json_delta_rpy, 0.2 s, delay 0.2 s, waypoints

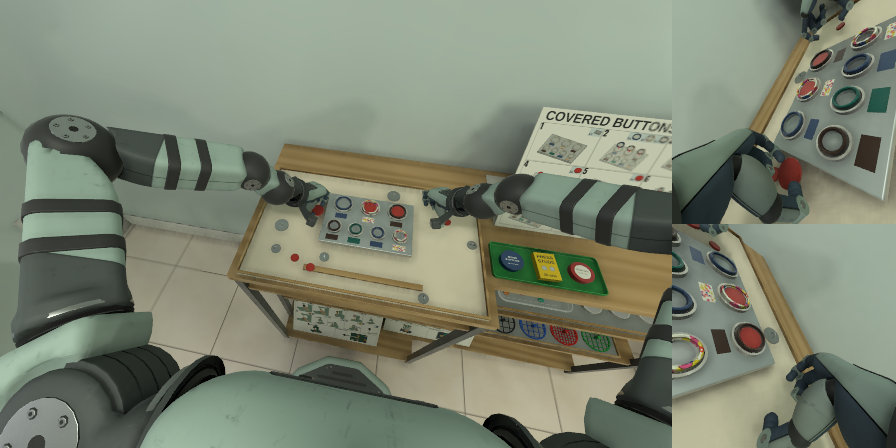R 570 -165 36, 0 0 -100, 91 41 0, 29, tips 12 10 91, 13 68 91, 5 37 62, -8 34 55. L 531 134 36, -1 -2 -100, -90 44 0, 18, tips 14 -17 91, 14 -59 92, 6 -37 55, -8 -34 50. Base. Head 10 57. Camera 123 13 624, 53 9 -84, 17 -98 0

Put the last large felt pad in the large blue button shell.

{"right": {"position": {"x": -0.5, "y": -54.9, "z": -14.0}, "rotation": {"roll": 0.0, "pitch": -0.2, "yaw": -0.2}, "thumb": {"thumb_x": 0.0, "thumb_y": 0.0, "thumb_z": -0.1}, "index": {"index_x": 0.1, "index_y": -0.3, "index_z": -0.1}, "middle": {"middle_x": 0.0, "middle_y": 0.0, "middle_z": 0.1}, "ring": {"ring_x": 0.0, "ring_y": -0.2, "ring_z": -0.3}}, "left": {"position": {"x": 41.7, "y": -63.8, "z": 8.0}, "rotation": {"roll": 0.6, "pitch": 0.1, "yaw": 0.0}, "grip": 0.04, "thumb": {"thumb_x": -0.1, "thumb_y": -5.6, "thumb_z": -2.0}, "index": {"index_x": 1.0, "index_y": 8.7, "index_z": -3.2}, "middle": {"middle_x": 0.0, "middle_y": -1.0, "middle_z": -2.3}, "ring": {"ring_x": 0.0, "ring_y": -1.5, "ring_z": -2.7}}, "base": {"forward": 0.2, "left": 0.0, "turn_left": 0.0}}
